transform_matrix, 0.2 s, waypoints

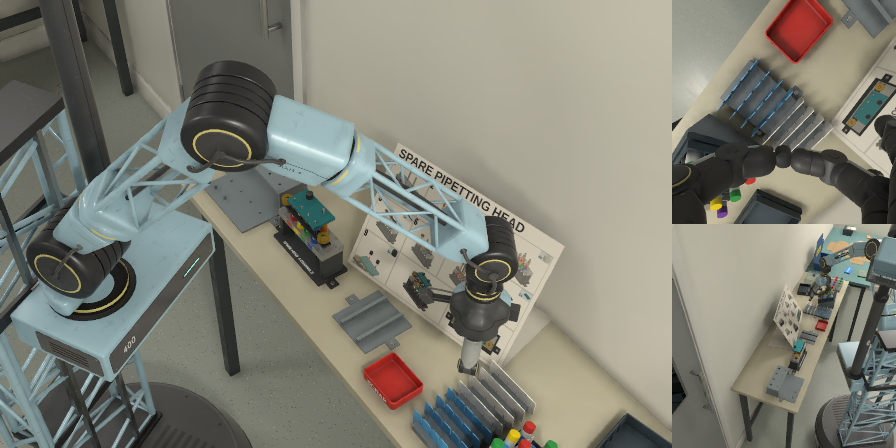R 725 208 203, 0 3 -100, -18 98 3, 11, tips 0 -19 157, 30 95 176, 0 15 160, -30 95 176. Base. Camera 915 -736 1509, -30 62 -72, 90 44 0
matrix: -0.984 -0.176 0.003 0.725 -0.176 0.984 0.034 0.208 -0.009 0.033 -0.999 0.203; gripper: 0.011; thumb: 0.000 -0.019 0.157; index: 0.030 0.095 0.176; middle: 0.000 0.015 0.160; ring: -0.030 0.095 0.176
base: 0.000 0.000 0.000

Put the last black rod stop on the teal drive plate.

matrix: -0.984 -0.176 -0.006 0.668 -0.176 0.984 0.032 0.217 0.000 0.033 -0.999 0.208; gripper: 0.000; thumb: 0.000 -0.016 0.155; index: 0.030 0.095 0.177; middle: 0.000 0.009 0.156
